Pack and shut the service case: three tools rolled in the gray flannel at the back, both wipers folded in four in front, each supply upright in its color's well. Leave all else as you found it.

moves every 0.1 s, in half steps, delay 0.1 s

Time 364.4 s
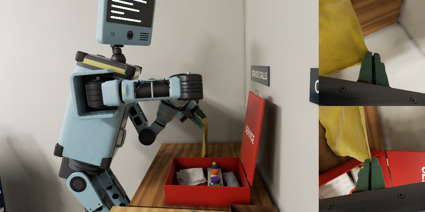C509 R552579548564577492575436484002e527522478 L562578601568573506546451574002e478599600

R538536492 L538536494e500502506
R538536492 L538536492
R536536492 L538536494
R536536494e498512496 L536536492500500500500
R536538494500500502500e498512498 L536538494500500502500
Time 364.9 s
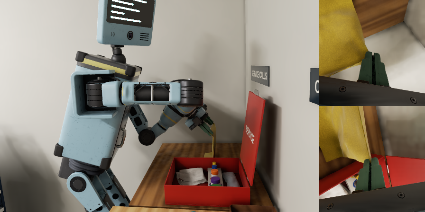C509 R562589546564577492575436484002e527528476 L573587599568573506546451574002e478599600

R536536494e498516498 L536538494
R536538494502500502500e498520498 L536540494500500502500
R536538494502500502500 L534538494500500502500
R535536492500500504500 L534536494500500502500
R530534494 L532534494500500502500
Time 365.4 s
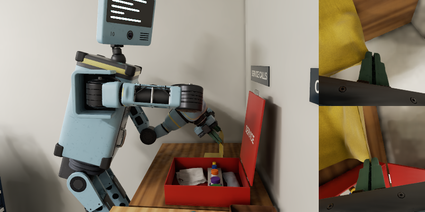C509 R572599544562578492576437483002e526532476 L582598598566575506547452574002e480598600

R524524495 L524524495
R516516497 L514516497
L506508498500500500500
R502502500 L502502500
hold
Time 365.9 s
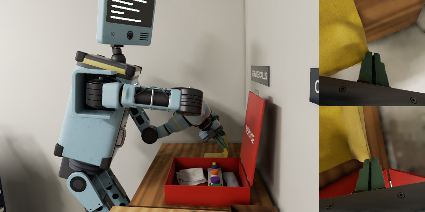C509 R577604543561578492577438483002e526535477 L587603597566575505548453574002e482597599

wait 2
R494504502502500504500 L494506502500500504500
R486510503502500506500 L486512503500500506500
R476520505501500510500 L476520505499500510500
R466528506501500514500 L468528506499500514500e487508509
R462532506501500518500 L462532508499500518500
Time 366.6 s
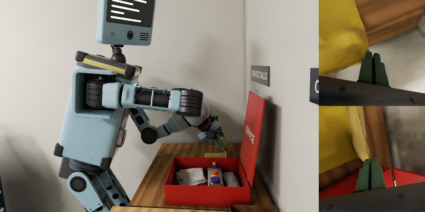C509 R574606544558581493579442483002e526537477 L584605597562578505550455574002e481598599

R460536508503500520500 L459534510499500518500
R462534508503500518500 L462534508499500518500
R464536506503500518500e498512504 L464536508499500520500
R466534506501500518500 L465534508499500520500
R470530506501500518500 L467532508499500518500
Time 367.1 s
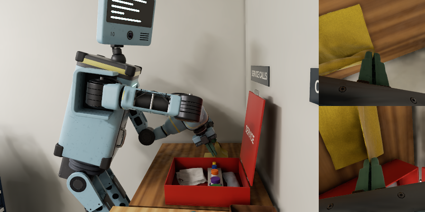C509 R563616546544590495588456482002e525541477 L574614599549587504557465575002e477600600

R476524505501500514500 L476524505499500512500
R484516503502500508500 L486514503500500508500
R492506502502500504500 L494506502
R498502500 L498502500500498502500
hold
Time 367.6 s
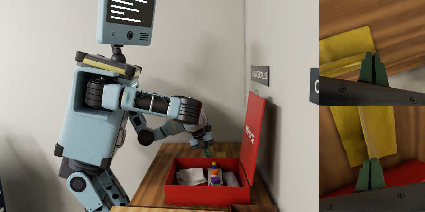C509 R558621547534594496592466481002e524544478 L569620600539592503560472575002e476600601

L500500500500500500500
hold
hold
R498502500500500502500 L498504502500504502500
R496508500 L496508502502508504500
R492516502500500504500 L490516503504514506500
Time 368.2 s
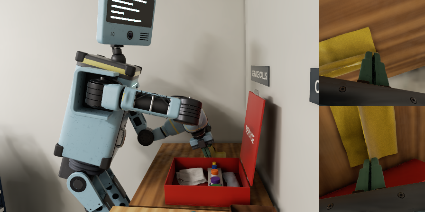C509 R558622547533594496592466481002e524544478 L568620600538592502562472574002e476600601

R490524501500500506500 L484522503506518508500
R488526503500500506500 L482526505504518508500
R486524503500500506500 L484526505504514506500
R488524503 L486524503e485506515
R490522501 L488520501502504500500
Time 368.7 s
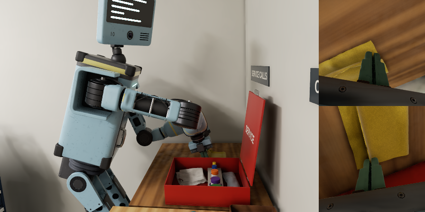C509 R555628547529596496594471481002e523548479 L564626601533594501573474564002e474601604

R492516502 L492514504500502500500
R496510502 L494510502
R498504500
L500502500
hold
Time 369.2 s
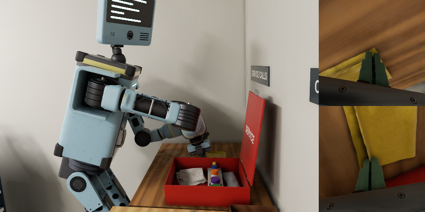C509 R553631548529596496594471481002e522550480 L562629602533594501573474563002e471602606

hold
L498498502
R498502500 L496498502
R496500500 L492500504
R494500502500500500510 L492500504500500500507
R494500502500500500508 L494500504
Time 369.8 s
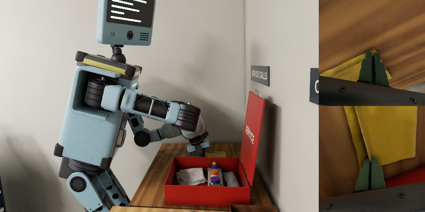C509 R553631548529596496594471481002e522550480 L561629602533594501573474563003e470602606

R492500502500500500510 L496500502500500500508
R490500501 L496500502
R490500501500500500505 L496500502500500500503
R486500503 L492498506
R480498505 L487498511
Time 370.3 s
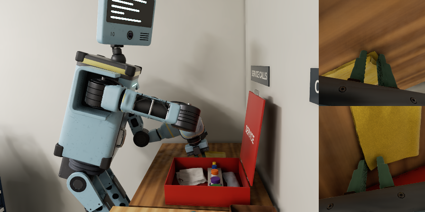C509 R550631548529595496594470481020e522550480 L560629603533594501573474563020e469603606

R474498505 L483496513
R472496506 L481494515
R472490506e504492502 L479486517
R473478509 L479474517
R477464509 L477464517
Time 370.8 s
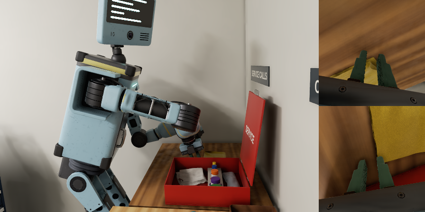C509 R543629550530595496594470481020e522550480 L555626607533594501573474563020e465604608

R481460509 L479458515
R488466505 L483466511
R492478504 L492478508
R496490502 L496490504
hold
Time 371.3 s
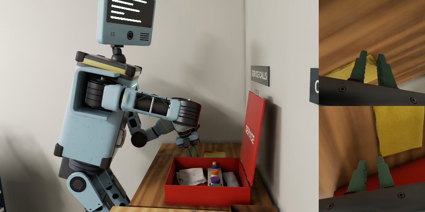C509 R539621551529595496594470481020e524547480 L551618610533594501573474563020e465604609

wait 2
R502498502502504500500 L500498500502502500500
R504496504504510500500 L502496502504506500500
R508494508504520500500 L502494506506512498500e501498522
R511492515506528502503 L501494510508518498500
R511492517508530502500 L501492512510520497500
